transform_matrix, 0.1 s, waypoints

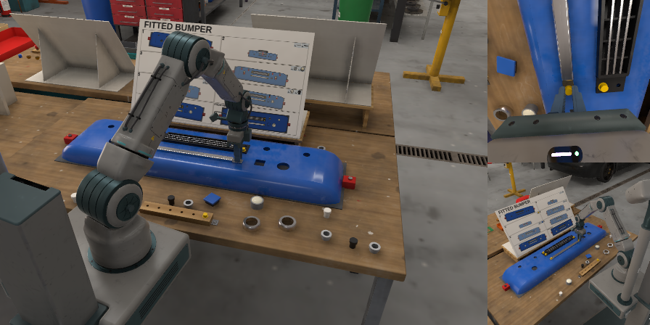R 615 -62 88, 0 0 -100, 99 16 0, 13. Base. Camera -457 -559 890, 75 33 -57, 41 -91 0
matrix: -0.157 0.988 -0.001 0.615 0.988 0.157 -0.004 -0.062 -0.004 -0.001 -1.000 0.088; gripper: 0.013
base: 0.000 0.000 0.000

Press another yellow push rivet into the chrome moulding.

matrix: -0.159 0.987 0.000 0.615 0.987 0.159 0.002 -0.062 0.002 0.000 -1.000 0.080; gripper: 0.000
